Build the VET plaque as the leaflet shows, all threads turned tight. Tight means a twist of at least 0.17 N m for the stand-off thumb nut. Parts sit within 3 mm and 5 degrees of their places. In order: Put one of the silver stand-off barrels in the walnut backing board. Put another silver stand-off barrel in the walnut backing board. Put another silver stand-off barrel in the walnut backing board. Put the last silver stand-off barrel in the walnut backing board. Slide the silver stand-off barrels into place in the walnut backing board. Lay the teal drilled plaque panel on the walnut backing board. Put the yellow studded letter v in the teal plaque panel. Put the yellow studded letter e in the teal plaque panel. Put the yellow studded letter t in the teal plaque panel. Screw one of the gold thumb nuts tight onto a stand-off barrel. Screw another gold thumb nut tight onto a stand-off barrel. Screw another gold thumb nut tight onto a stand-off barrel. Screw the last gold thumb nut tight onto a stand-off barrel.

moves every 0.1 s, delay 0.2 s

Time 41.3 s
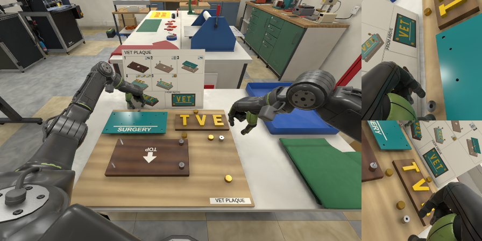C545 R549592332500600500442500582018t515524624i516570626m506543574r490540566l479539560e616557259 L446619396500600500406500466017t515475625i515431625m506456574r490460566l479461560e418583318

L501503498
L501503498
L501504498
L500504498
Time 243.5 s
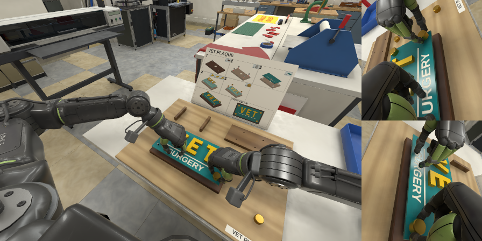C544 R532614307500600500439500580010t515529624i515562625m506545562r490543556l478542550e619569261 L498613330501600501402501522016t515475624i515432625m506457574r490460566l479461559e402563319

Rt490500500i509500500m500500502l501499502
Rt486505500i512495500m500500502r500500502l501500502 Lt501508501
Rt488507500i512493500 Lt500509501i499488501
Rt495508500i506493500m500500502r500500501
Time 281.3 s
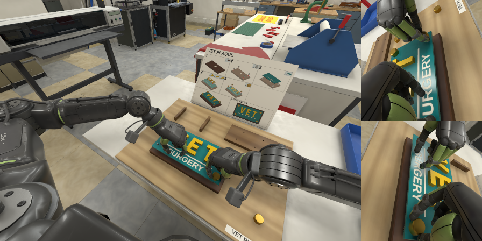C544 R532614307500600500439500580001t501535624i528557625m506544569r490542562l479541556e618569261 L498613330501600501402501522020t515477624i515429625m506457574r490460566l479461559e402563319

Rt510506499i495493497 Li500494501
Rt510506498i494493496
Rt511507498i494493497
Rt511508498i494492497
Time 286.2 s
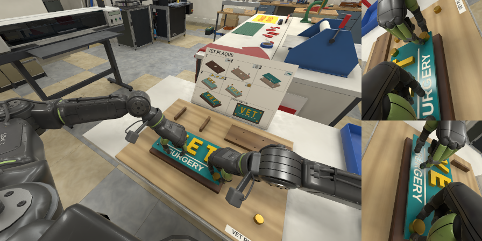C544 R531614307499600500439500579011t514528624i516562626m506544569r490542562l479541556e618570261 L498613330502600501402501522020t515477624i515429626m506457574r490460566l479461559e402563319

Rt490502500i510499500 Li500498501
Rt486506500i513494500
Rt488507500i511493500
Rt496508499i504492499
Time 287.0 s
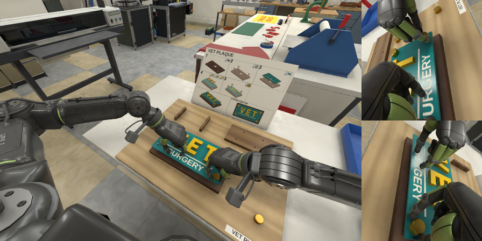C544 R532614307500600500439500580002t500534624i529557625m506544569r490542562l479541556e618569261 L498613330502600501402502522020t515478624i515429626m507457574r490460566l479461559e402563319

Rt509505499
Rt509505499i494494497 Lt499503501
Rt510506498i494493496
Rt511507498i494493497
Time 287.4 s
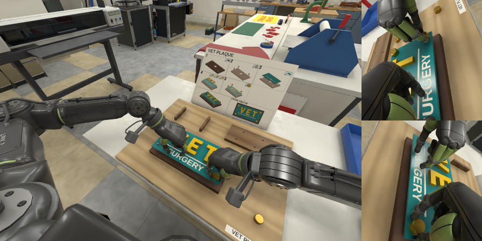C544 R532614307500600500439500579003t503533624i527558626m506544569r490542562l479541556e618569261 L498613330502600501402502522020t515477624i515429625m506457574r490460566l479461559e402563319

Rt511508498i495492497
Rt510509497i495492497
Rt509510497 Lt499503501
Rt504500500i497501500
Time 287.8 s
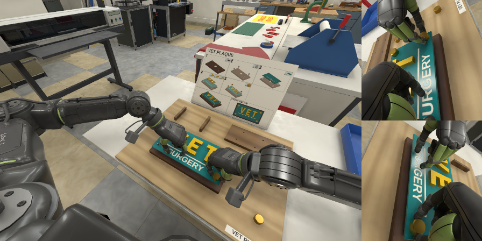C544 R531614307500600500439500579009t509529624i521561626m506544569r490542562l479541556e618570261 L498613330502600501402501522020t515477624i515429625m506457574r490460566l479461559e402563319

Rt502497500i498503500 Li500499500
Rt501496500i499504500
Rt498497499i502503499
Rt492500500i508500500 Li500500501
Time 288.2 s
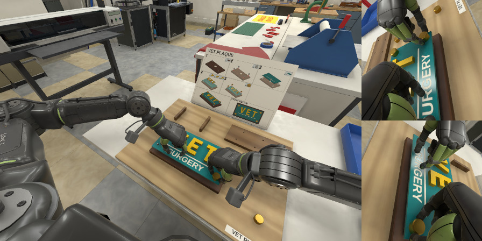C544 R532614307499600500439500579012t514527625i516564626m506544569r490542562l479541556e618570261 L498613330501600501402501522019t515477624i515428625m506457574r490460566l479461559e402563319

Rt487504500i513496500
Rt487507500i513493500 Li500501501
Rt493508500i507493500
Rt500509500i499492499
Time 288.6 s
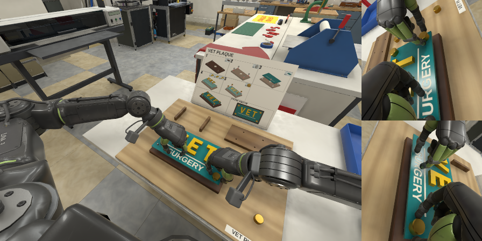C544 R532614307500600500439500580014t507526624i524565626m506544569r490542562l479541556e618569261 L498613330501600501402501522020t515477624i515429625m507457574r490460566l479461559e402563319

Rt506510499i494490498
Rt508510499i494490497
Rt509506500i495493498
Rt509505499
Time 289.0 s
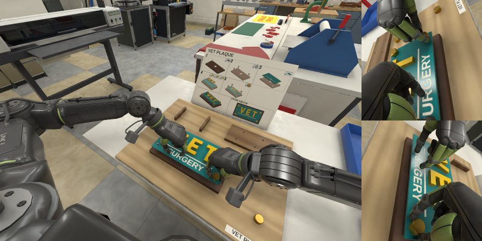C544 R532614307500600500439500580001t501534624i529557625m506544569r490542562l479541556e618569261 L498613330502600501402501522020t515477624i515429626m507457574r490460566l479461559e402563319

Rt510505499i495494497
Rt510506498i494493497 Li501500500
Rt511506498i494493497
Rt511508498i495493497
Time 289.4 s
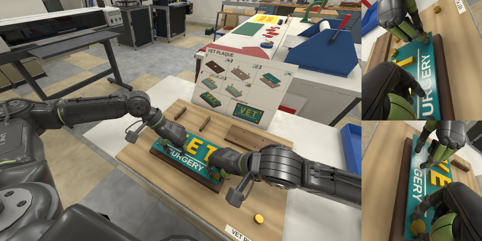C544 R531614307500600500439500579004t503533624i526558626m506544569r490542562l479541556e618569261 L498613330502600501402501522020t515477624i515429626m507457574r490460566l479461559e402563319

Rt510509497i495492496
Rt509510497i496491497
Lt499503501
Rt503498500i498501500 Li500501500
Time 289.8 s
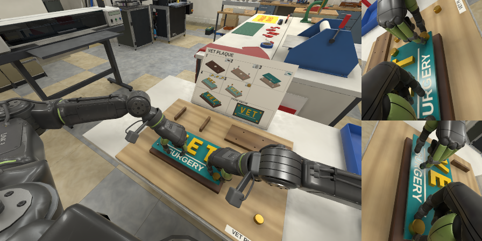C544 R532614307500600500439500579009t510529625i519562626m506544569r490542562l479541556e618570261 L498613330501600501402501522020t515477624i515429625m506457574r490460566l479461559e402563319

Rt502496500i499504500
Rt500496499i501504499
Rt495498500i506502500
Rt488502500i511498500
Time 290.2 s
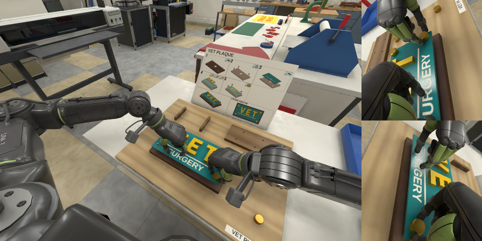C544 R532614307499600500439500579013t514526624i515564626m506544569r490542562l479541556e618570261 L498613330501600501402501522019t515477624i515429625m506457574r490460566l479461559e402563319

Rt486506500i513494500
Rt490508500i509492500
Rt497509500i502492499 Li501502500
Rt504510499i496491498
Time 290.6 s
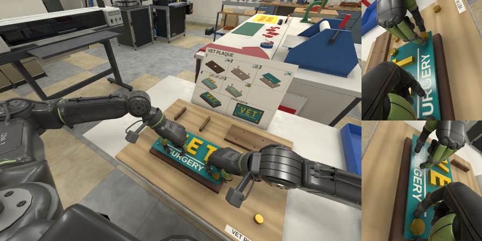C544 R532614307500600500439500580013t504527624i527564626m506544569r490542562l479541556e618569261 L498613330501600501402501522019t515477624i515429625m506457574r490460566l479461559e402563319

Rt508510499i494490497
Rt509506500i495492498
Rt509505500i495493498 Li500502500
Rt509505499i495493497
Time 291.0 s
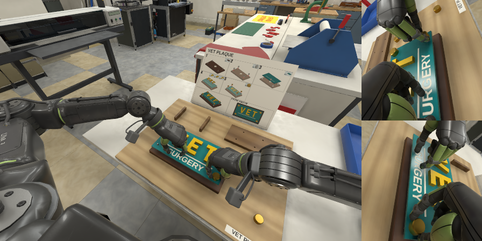C544 R532614307500600500439500580001t501535624i528557625m506544569r490542562l479541556e618569261 L498613330501600501402501522019t515477625i515429625m506457574r490460566l479461559e403563319

Rt510505499i495493497
Rt510506498i494493497
Rt511507498i494493497 Lt500504500
Rt511508497i494492496 Li501503500
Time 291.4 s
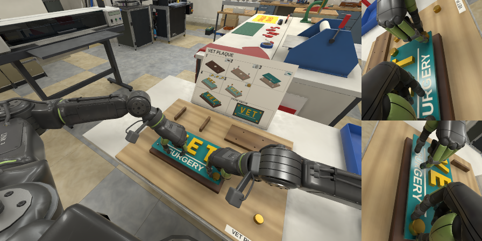C544 R531614307500600500439500579005t504532624i525559626m506544569r490542562l479541556e618569261 L498613330501600501402501522019t515477624i515429625m506457574r490460566l479461559e403563319

Rt510509497i495491496
Rt509510497i497490497
Rt504500500i498500500
Rt502497500i500503500 Lt499502501
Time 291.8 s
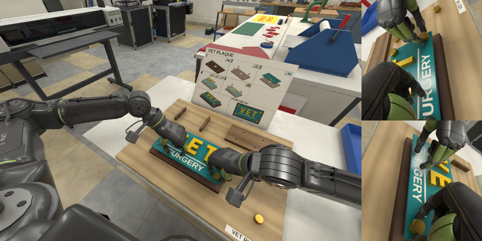C544 R531614307500600500439500579010t511529624i517562626m506544569r490542562l479541556e618570261 L498613330501600501402501522020t515478624i515429625m506457574r490460566l479461559e402563319

Rt501496500i500504500
Rt497497499i504502499 L496513499i500502501
Rt491501500i509499500 Lt499502501
Rt486505500i512495500
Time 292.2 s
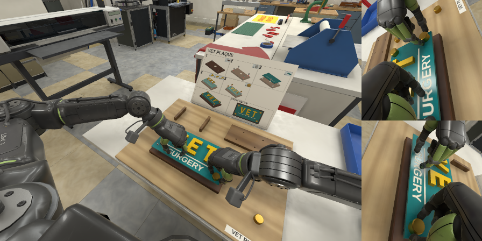C544 R532614307500600500439500580015t515526624i516566626m506544569r490542562l479541556e618569261 L498613330501600501402501522020t515478624i515429625m506457574r490460566l479461559e402563319

Rt487507500i511493500 L496514499t499501501
Rt494508499i505493499
Rt502509499i499491498
Rt508510499i495490498 Lt500501500
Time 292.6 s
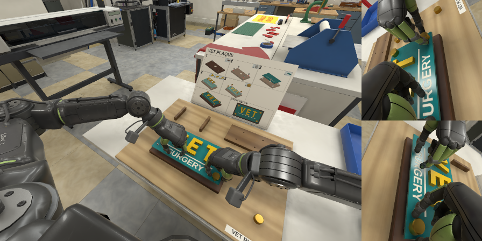C544 R532614307500600500439500580010t501528624i528562626m506544569r490542562l479541556e618569261 L498613330502600501402502522020t515478625i515430626m507457574r490460566l479461559e402563319

Rt510507500i495492498 Li501501499
Ri495493498
Ri495493497
Rt509506499i495493497
